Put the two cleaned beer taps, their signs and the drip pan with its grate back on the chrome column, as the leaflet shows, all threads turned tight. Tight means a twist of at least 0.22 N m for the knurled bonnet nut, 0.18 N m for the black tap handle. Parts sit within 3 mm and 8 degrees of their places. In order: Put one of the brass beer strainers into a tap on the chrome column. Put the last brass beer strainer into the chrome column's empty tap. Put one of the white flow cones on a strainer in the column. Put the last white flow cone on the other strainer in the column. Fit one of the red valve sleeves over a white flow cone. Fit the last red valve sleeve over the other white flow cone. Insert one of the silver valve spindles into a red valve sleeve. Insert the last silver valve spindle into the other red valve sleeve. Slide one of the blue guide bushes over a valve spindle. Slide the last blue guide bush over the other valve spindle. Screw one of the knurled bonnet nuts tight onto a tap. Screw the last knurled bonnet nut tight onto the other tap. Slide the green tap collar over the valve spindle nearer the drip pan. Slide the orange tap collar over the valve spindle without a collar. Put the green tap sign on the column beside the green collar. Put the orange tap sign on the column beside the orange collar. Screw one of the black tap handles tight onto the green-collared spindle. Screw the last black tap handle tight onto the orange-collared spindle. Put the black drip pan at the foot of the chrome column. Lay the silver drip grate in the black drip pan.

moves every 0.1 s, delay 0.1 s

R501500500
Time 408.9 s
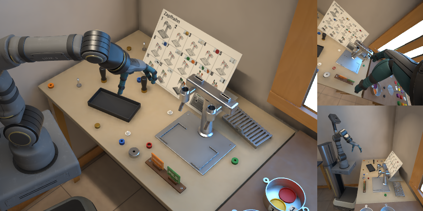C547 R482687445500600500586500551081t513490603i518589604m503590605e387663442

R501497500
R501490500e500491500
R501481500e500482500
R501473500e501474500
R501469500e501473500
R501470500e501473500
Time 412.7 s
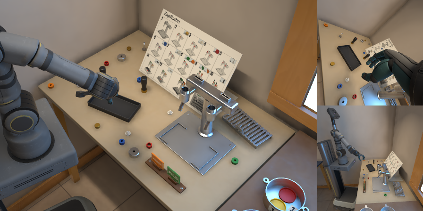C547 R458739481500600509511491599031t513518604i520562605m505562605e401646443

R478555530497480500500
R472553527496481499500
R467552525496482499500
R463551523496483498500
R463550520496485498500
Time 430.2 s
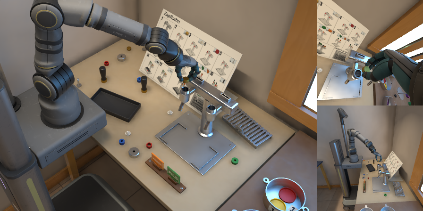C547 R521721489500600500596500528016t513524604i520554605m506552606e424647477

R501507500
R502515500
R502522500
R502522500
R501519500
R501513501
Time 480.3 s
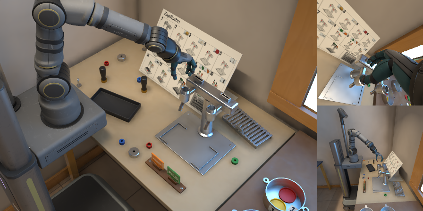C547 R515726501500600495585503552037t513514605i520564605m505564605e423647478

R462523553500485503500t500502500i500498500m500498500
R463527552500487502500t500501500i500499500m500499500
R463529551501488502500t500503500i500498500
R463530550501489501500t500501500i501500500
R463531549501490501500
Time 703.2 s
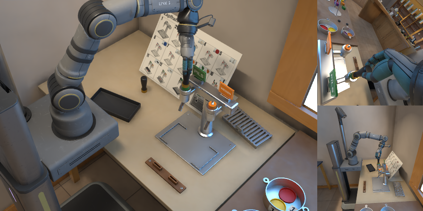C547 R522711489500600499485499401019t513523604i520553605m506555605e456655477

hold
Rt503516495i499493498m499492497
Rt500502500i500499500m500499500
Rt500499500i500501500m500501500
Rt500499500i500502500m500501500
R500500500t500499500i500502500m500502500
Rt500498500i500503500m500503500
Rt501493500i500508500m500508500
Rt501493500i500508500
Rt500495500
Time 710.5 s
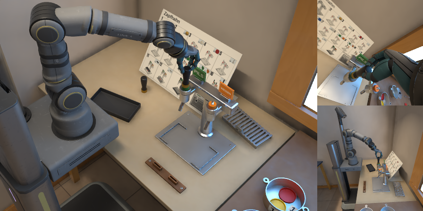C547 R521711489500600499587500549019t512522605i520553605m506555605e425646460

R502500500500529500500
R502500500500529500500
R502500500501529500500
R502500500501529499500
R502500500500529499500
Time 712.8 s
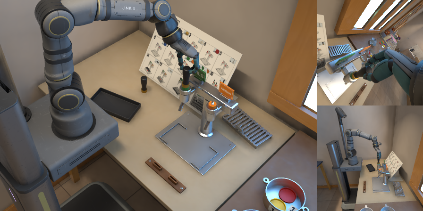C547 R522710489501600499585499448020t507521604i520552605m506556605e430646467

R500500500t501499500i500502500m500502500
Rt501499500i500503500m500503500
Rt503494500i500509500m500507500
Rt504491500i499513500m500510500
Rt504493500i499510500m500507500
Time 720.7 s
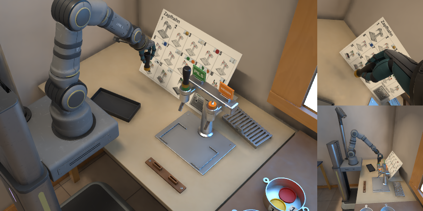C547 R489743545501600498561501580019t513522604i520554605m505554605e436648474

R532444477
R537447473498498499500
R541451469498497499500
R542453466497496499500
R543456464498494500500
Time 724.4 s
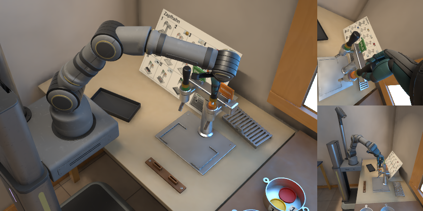C547 R543711467500600499517501599019t513522604i520554605m505554605e466659459

R500505500
R500505500
R500505500
R500505500
R500504501
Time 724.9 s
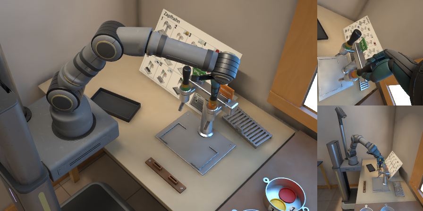C547 R543714467500600499517501599019t513522604i520554605m505554605e466660459

R501504501
R501504501
R500504500
R500500500
R501499501
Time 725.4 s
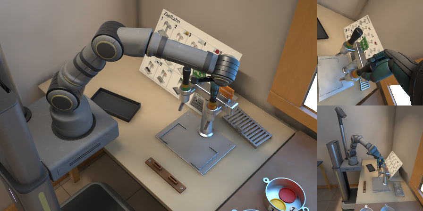C547 R542715467500600499517501599019t513522604i520554605m505553605e466660459

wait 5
R501500500
R501500500500503500500
R501501500500521500500
R501500500500542500500
R501500500500559500500
R501500500500564500500
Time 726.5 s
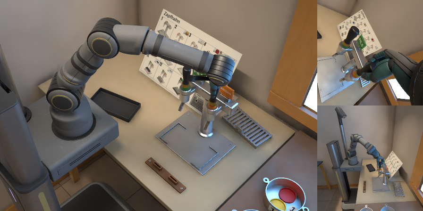C547 R543715467500600499544501590019t513522604i520554605m505553605e457654462

R501500500500563500500
R500500500500561500500
R500500500500558500500
R501500500500554500500
R501500500500552500500
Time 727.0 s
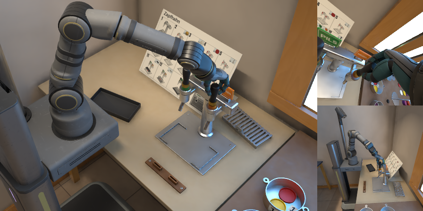C547 R542715467498600500598502520019t512523604i520554605m505554605e442648466

R501500501499552500500
R501500500499553499500
R501500500499557499500
R501500500499561500500
R501500500499565500500t504510498
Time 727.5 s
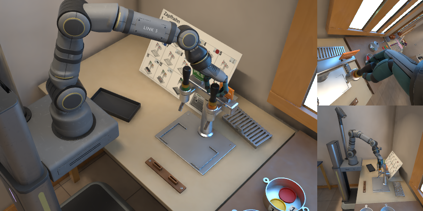C547 R542715467499600502583501445019t511523604i520554605m505554605e445649472

R501500500498566501500
R501500500498566500500
R501500501499565501500
R500499501500549500500
R501497501500528501500
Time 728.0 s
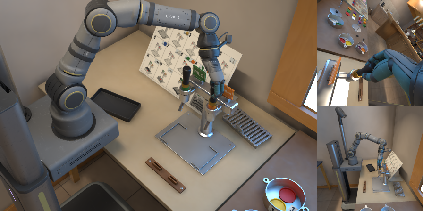C547 R542715467501600501503501400019t512522604i520553605m505554605e463661485

hold
R501497501
hold
hold
R500500500500500500500m500493497
hold
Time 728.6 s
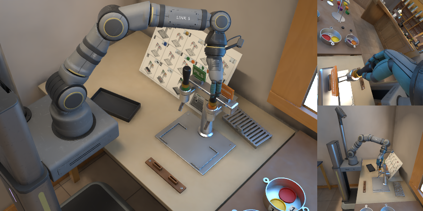C547 R542715467500600501487501401019t512523604i520554605m505554606e465663485

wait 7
Rt502506498i499497499m500496498
Rt500501500i500499500m500499500
Rt500499500i500501500m500501500
R500500500t500499500i500502500m500502500
Rt500498500i500502500m500502500
Rt500497500i500503500m500503500
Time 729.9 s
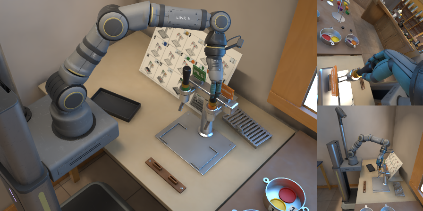C547 R542715467500600501487501401023t512521604i520556605m505556606e465663485

Rt501493500i500507500m500508500
Rt501488500i500512500m500513500
Ri500512500m500512500
hold
hold
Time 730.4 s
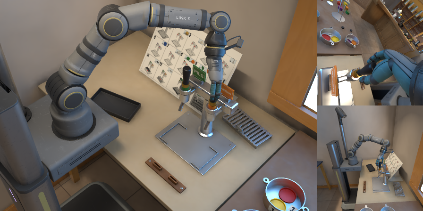C547 R542715467500600501487501401048t513509604i520569605m505570606e465663485

hold
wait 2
R501495500
R501484501
R501478503
R500482509
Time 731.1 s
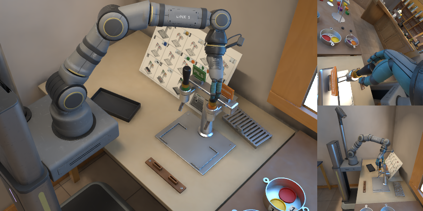C547 R543711467500600501487501401050t513508604i520570605m505571606e465663485

R496491513500498500500
R488498514500492500500
R481499514500487500500
R482499517500484500500
R489500521500484501500
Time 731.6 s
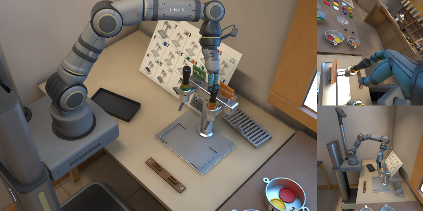C547 R538709473501600500499500400052t513508604i520575605m505571606e458658485

R501501521500483501500i500495500
R512501519500483500500i500492500
R520501514500482500500i501491500
R526501508500482499500i505492500
R524501497500482500500i503498500
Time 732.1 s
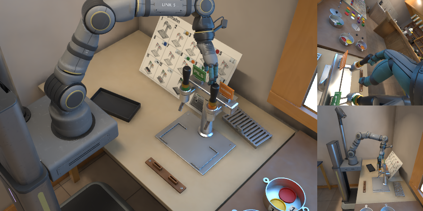C547 R541709480500600500523500403047t513508604i519568605m503567605e456657485

R519502487501482500500i502502500
R511503479501482500500m502506500
R499502475501483500500i500503500m501508500
R488500476501483500500m501506500
R479499480500483500500
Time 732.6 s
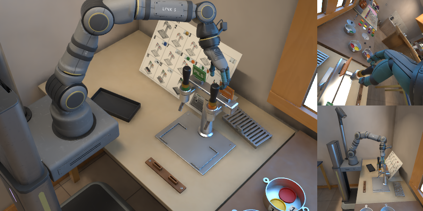C547 R544709472500600501547501411051t513508604i520570605m506572605e452654480

R475499485500483500500m500501500
R474500491500483500500m499498500
R475500500500484500500m499497500
R480501509500484500500i499498501
R489500518500484500500
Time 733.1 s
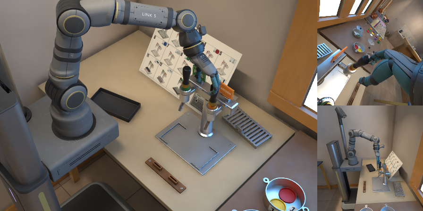C547 R533709469500600500567500426053t513508604i520575605m505571605e438648470

R498500522500483501500i500494501
R507500524500483501500i501492500
R516501523500482500500i504493500
R522501514500482500500i504499500
R523502503501482500500i502501500
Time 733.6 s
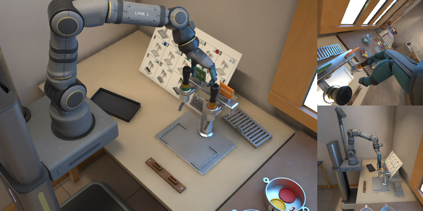C547 R535709477500600500583500444046t513508604i519568605m504565604e437647469

R521503490501483501500i501502500m502507501
R515502480501483501500i500503500m501508502
R506501473500483500500m501506501
R498499471500483500500m500504501
R492499471500484500500m499500500
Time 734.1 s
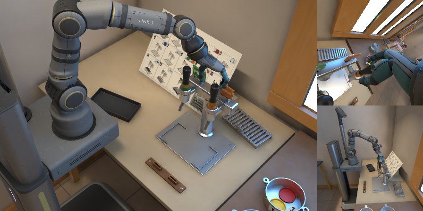C547 R540710469499600500594500467052t513508604i520570605m506574606e438647467

R487500476500484500500m499498500
R482500483500484500500m499497499
R479500494500483500500
R481500505500483500500i500497500
R486500515500483500500i501494500
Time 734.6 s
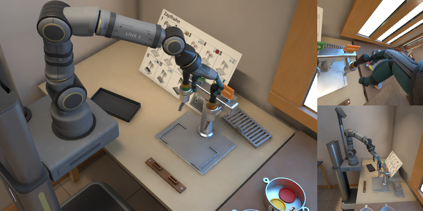C547 R532710463500600500600500491053t513508604i518575605m505571605e430646461

R492500523500483500500i502493500
R499500527500482501500i503495500
R508501524500482501500i503501500
R516502518500482501500i501502500
R522503508500483501500i501503500m502508502
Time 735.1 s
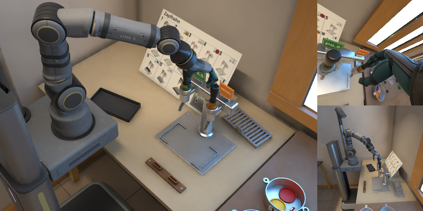C547 R532709471500600500599500515046t513508604i520568605m504564603e430646461

R524503495500483501500m502510502
R522502483500483501500m501510502
R517501479500485500500m500507501
R510500485
Rm499498500
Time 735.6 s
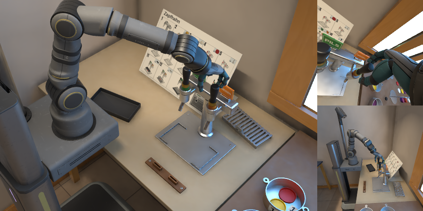C547 R540710466499600500593501537052t513508604i520571605m506575606e441648467

R502500499500499500500m499496499
hold
hold
Rm500499500
R501500497500498500500
R502500488500493500500
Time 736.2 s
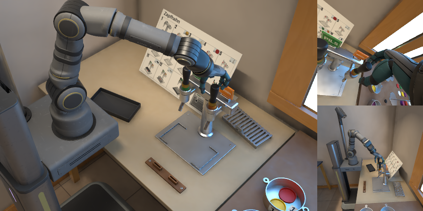C547 R540710465500600500593500538051t513508604i520571605m505571605e442648467

R501500480500488500500
R496500477500484500500
R489500481500483500500i499498500
R482500491500483500500
R480500501500483500500i499494501
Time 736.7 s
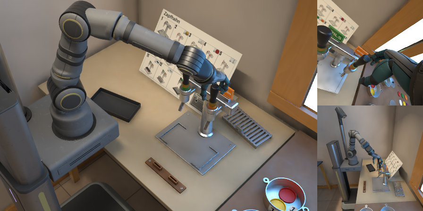C547 R539710458500600500584500555053t513508604i519576605m505571605e445649466

R480500512500483501500i501492501
R483500520500482501500
R492500523500483501500i503500500
R501502524500482501500i501502500
R513503521499482501500i501503500m502507501
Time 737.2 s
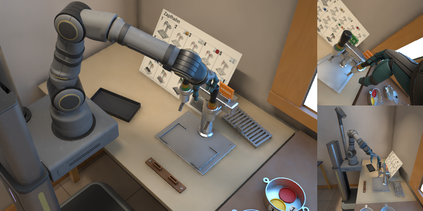C547 R532709462500600500569500573046t513508604i520568606m504564604e444649466

R523503513499483501500m501509502
R529503502500483501500m500511502
R531502492500484500500m499510502
R528501486500483500500
R521500482500484500500m499498500
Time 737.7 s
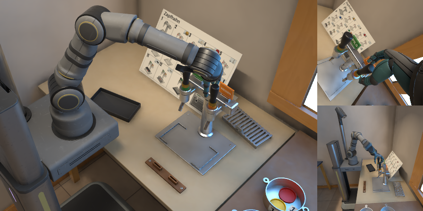C547 R541710464500600500548501588052t513508604i520570606m506575606e461656467

R512501479500483500500m500496499
R502501477500484500500i499499500m500495499
R492501479500484500500
R483500484500484500500i500495500m500499500
R477500492500483500500
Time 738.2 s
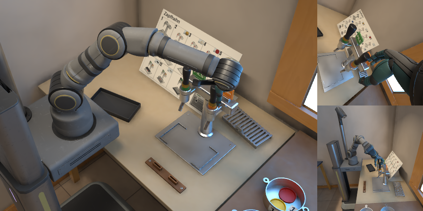C547 R545710455500600499525501597052t513508604i517574605m506571605e470663462

R475499503500482500500i503497500
R479499514500483500500i501500500
R486501523500483501500i500501500
R497502529499483501500m501504500
R511501528499483500500
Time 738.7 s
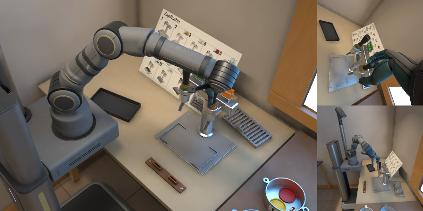C547 R536710458500600500500500600049t513508604i520570605m505569605e468661463

R523500522499483500500
R524501516500486500500t500505500i500496500m500495500
R514502512500491500500i500495500m500495500
R503502510t500505500m500495500
Rt500502500i500499500m500499500
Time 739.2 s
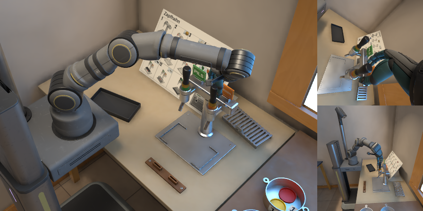C547 R543710466500600499480501598043t513511604i520567605m506567605e476669463

R498500503t500506500i500497500m500497500
Rt500499500i500499500m499500500
Rt500504500i500497500m500498500
Rt500499500i501500500
Rt500504500i500495500m500496500
Rt500504500i500494500m500495500
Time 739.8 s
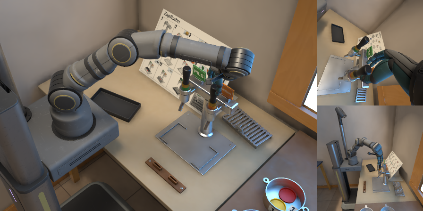C547 R542711467500600499480501598037t513515604i520564606m505564605e476668464

R499499501m500495500
Rt500504500i500494500m500495500
Rt500504500i500494500m500495500
R500500500t500504500i500494500m500495500
Rt500499500i500494500m500495500
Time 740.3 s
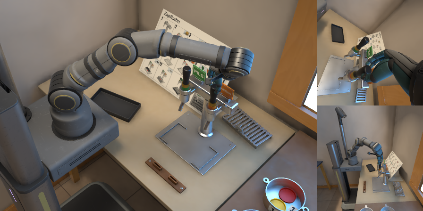C547 R542710468501600499480501598024t513519605i520555606m505557605e475668464

Ri500499500m500495500
Rt500505499i499496499m500499499
Rt501518496i499492497m500495498
Rt502528491i498487495m499491495
Ri498486495m499489495
R500500501500503500500t502526491i497485495m499488495
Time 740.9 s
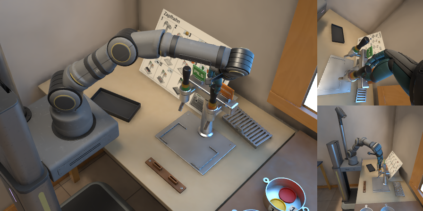C547 R542710467500600499480501598019t513522604i521553606m505554605e475668464

R501500501500512500500
R501500501500522500500e485484508
R501500501500528500500
R501500501500530500500t503527490i498485494
R501500501500530500500
